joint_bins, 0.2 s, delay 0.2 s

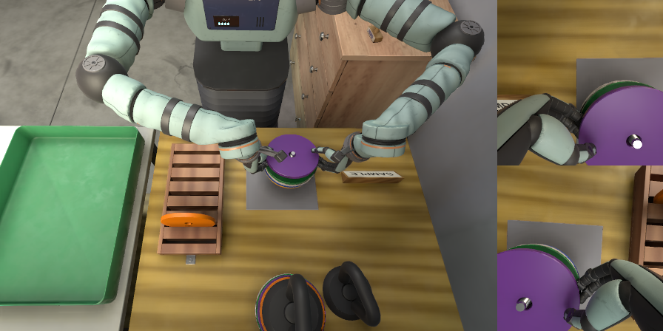R joints 97 31 -77 83 134 -91 141, 459 73 107, -59 59 -55, 39 -38 -84, 16, tips 12 27 103, 21 56 106, 5 56 106. L joints 79 72 -68 101 140 -98 123, 459 196 106, -56 -62 -55, -37 -40 84, 14, tips 12 -27 104, 21 -54 105, 5 -54 107. Torso joints 178. Base. Camera 773 9 715, -42 2 -91, 0 100 2

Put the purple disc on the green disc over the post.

126 133 128 132 128 128 127 60 128 128 128 128 128 128 128 127 128 126 131 128 126 129 127 123 64 129 127 129 128 128 128 128 130 129 128 128 128 128
